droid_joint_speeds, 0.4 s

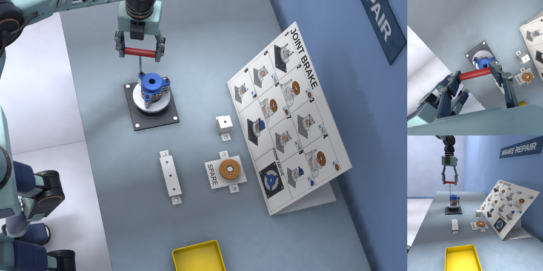R joints -29 19 -4 98 1 62 135, 462 208 1046, 1 0 -100, 94 -35 1, 78. Torso joints 354. Base. Camera 278 -641 2384, 19 39 -90, 96 -25 9

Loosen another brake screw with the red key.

[0.00, 0.01, 0.00, 0.01, 0.00, -0.01, -0.01, 0.51, 0.000, 0.000, 0.000, 0.000]
